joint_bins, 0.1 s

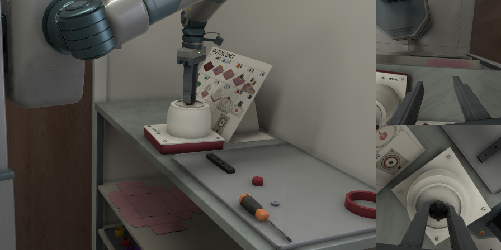R joints 113 3 -123 93 -65 60 136, 575 53 154, 0 0 -100, -86 -51 0, 33. L joints 138 61 -124 129 112 -83 61, 439 325 297, 1 -1 -100, -1 100 -1, 56. Torso joints 766. Base. Camera -430 -1273 554, 58 76 -28, 81 -59 5

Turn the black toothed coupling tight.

129 128 127 129 128 126 129 95 128 128 128 128 128 128 128 111 128 128 128 128
